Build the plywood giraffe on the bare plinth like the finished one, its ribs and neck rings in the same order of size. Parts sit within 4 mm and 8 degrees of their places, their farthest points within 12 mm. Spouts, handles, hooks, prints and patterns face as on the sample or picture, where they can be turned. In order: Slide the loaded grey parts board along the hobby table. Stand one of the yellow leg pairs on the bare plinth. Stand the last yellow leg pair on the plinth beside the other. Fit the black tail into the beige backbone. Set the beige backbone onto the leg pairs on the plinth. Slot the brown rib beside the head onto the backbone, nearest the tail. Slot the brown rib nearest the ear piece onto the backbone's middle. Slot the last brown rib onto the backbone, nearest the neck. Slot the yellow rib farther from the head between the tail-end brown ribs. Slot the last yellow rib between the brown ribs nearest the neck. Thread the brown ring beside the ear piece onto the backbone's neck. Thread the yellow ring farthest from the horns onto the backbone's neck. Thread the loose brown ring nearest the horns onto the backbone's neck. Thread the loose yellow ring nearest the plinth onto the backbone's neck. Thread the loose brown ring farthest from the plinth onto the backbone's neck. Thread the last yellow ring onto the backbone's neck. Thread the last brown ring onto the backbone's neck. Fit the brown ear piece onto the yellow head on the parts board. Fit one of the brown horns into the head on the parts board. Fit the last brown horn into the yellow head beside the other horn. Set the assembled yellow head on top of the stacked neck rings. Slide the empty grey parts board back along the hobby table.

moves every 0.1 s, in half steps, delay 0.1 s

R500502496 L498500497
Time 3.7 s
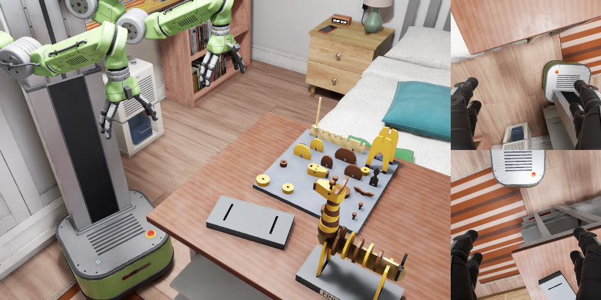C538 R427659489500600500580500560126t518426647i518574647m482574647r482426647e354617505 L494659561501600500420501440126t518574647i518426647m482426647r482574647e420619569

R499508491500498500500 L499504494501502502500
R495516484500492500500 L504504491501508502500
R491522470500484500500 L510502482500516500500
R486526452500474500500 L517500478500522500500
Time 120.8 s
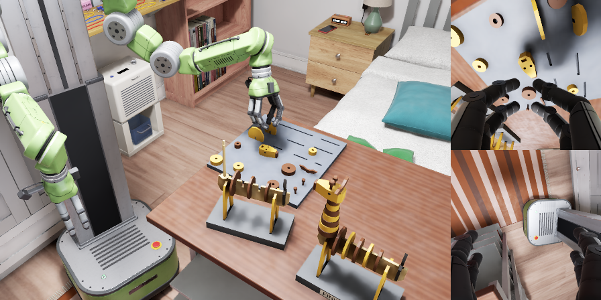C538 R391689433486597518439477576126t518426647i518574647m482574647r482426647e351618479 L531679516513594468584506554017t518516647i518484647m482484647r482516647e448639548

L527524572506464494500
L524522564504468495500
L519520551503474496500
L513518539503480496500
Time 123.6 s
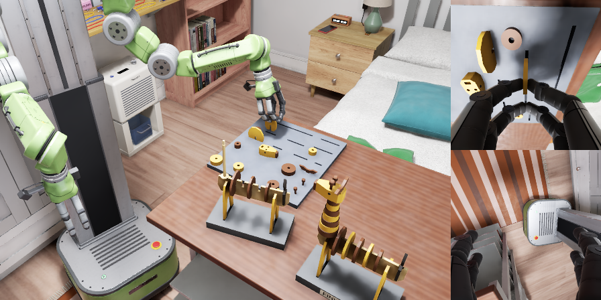C538 R391689433486597518439477576126t518426647i518574647m482574647r482426647e352619479 L539690538528594480560500580000t519506646i518491646m482495645r482505645e444643553

L484454417505528504500
L481460401505534504500
L482464393505536504500
L481466392505538504500
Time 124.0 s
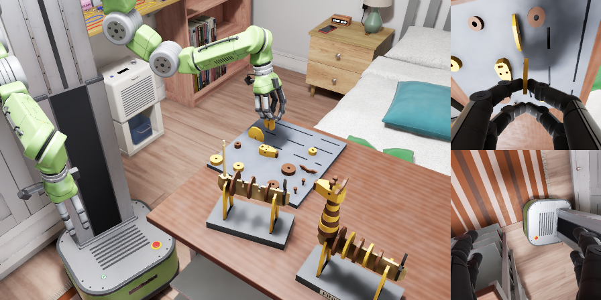C538 R391689433486597518439477576126t518426647i518574647m482574647r482426647e352619479 L535678521521595478575499566000t519506646i518491646m482495645r482505645e447639549

L480466390502538503500
L481464392499538503500
L479466393499538503500
L479466393499538503500
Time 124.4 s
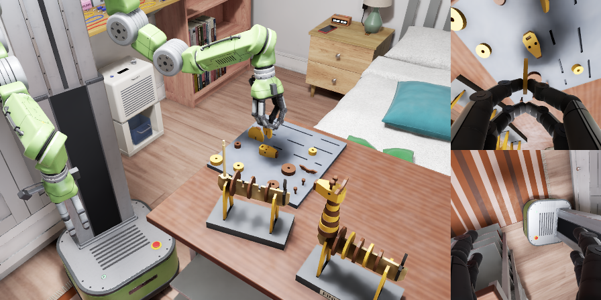C538 R391689433486597518439477576126t518426647i518574647m482574647r482426647e352618479 L531670498513596475591499542000t519506646i518491646m482495645r482505645e453634540

L479466393499538503500
L479466393499538503500
L479468393498538501500
L479468393496536500500
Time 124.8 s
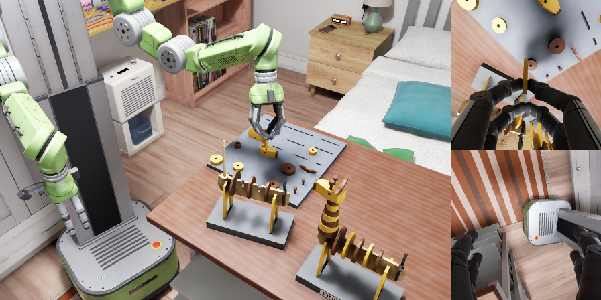C538 R391689433486597518439477576126t518426647i518574647m482574647r482426647e351618479 L526662476504596472599501515000t519506646i518491646m482495645r482505645e459627530

L479466393494536501500
L482468393494538501500
L482470393494538501500
L481478396493534499500
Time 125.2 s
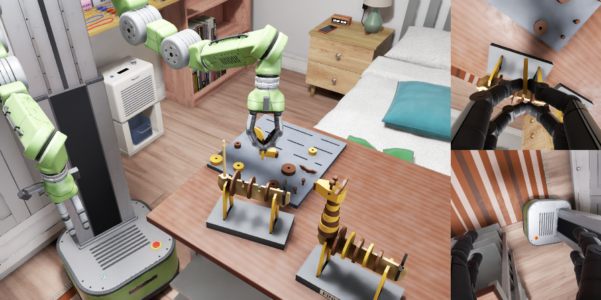C538 R391689433486597518439477576126t518426647i518574647m482574647r482426647e351618479 L521655453494595469599502487000t519506646i518491646m482495645r482505645e465617517

L482486407493530499500
L487500423495526498500
L492512440495520498500
L496522463495512498500
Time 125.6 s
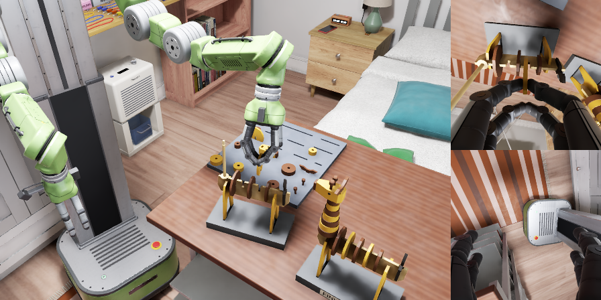C538 R391689433486597518439477576126t518426647i518574647m482574647r482426647e351618479 L517652436488594468594501466000t519506646i518491646m482495645r482505645e469607506

L498522480
hold
L502506495500500500500
hold
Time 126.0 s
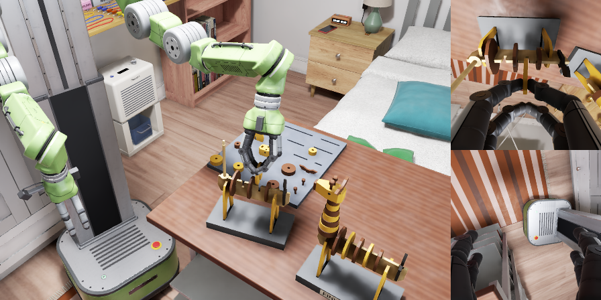C538 R391689433486597518439477576126t518426647i518574647m482574647r482426647e351618479 L517655432487593466593500463000t519506646i518491646m482495645r482505645e469607503

hold
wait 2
L503506496
hold
hold
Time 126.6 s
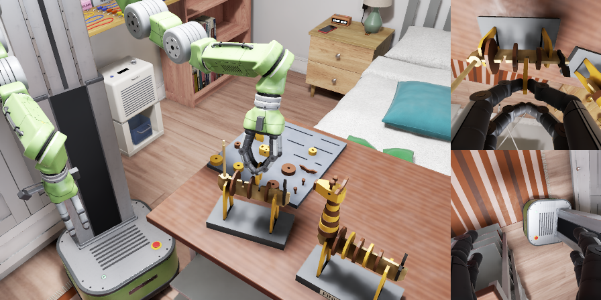C538 R391689433486597518439477576126t518426647i518574647m482574647r482426647e351618479 L517655432487593466593500463000t519506646i518491646m482495645r482505645e469607503

L502504495
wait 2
L502506495
L502510495
L502514495501502502500
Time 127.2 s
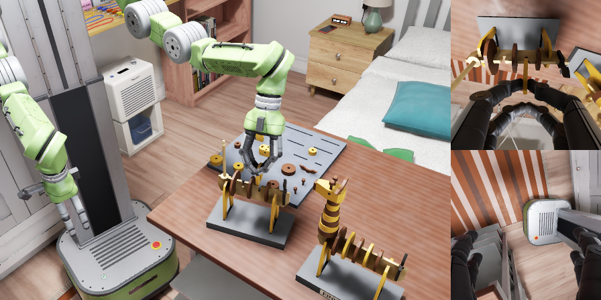C538 R391689433486597518439477576126t518426647i518574647m482574647r482426647e351618479 L517656432487593466593500463000t519506646i518491646m482495645r482505645e469607503

L503516494
L504516495
L503516496
L502516495
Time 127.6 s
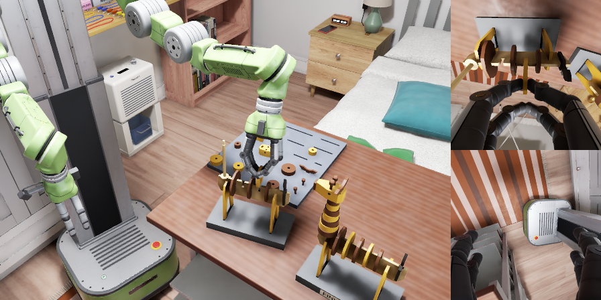C538 R391689433486597518439477576126t518426647i518574647m482574647r482426647e351618479 L517658432486593467592500462000t519506646i518491646m482495645r482505645e470606503

L502514495
L500512496
L500512496
L502512495
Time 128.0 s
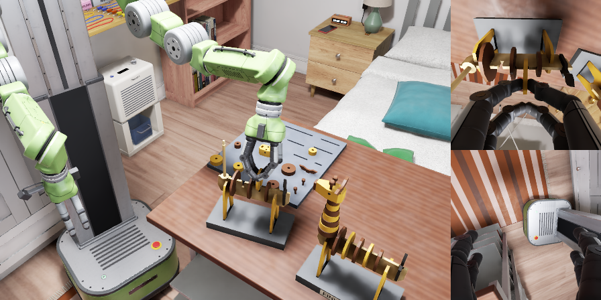C538 R391689433486597518439477576126t518426647i518574647m482574647r482426647e351618479 L517660432486593467592500462000t518506646i518491646m482495645r482505645e470607503

L500516496
L500522496503500501500
L500524496
L502524495
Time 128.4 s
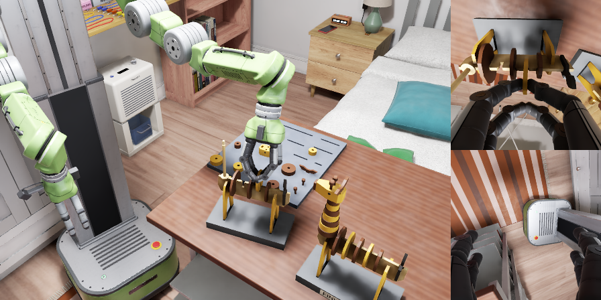C538 R390689433486597518439477576126t518426647i518574647m482574647r482426647e351618479 L517662432486593467592500462000t518506646i518491646m482495645r482505645e470607503

L503522496t500478487i500535477
L501522497
L500522496
L500522496
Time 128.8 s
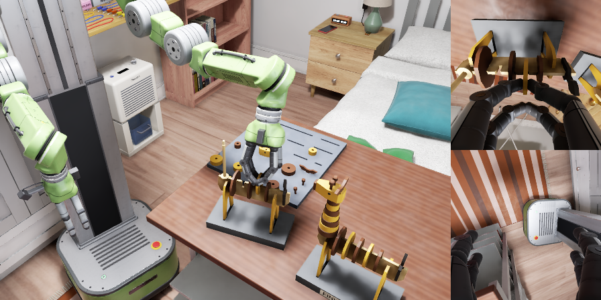C538 R391689433486597518439477576126t518426647i518574647m482574647r482426647e351618479 L517664432486593467592500462000t518506646i518491646m482495645r482505645e470608503

hold
hold
hold
L500508496
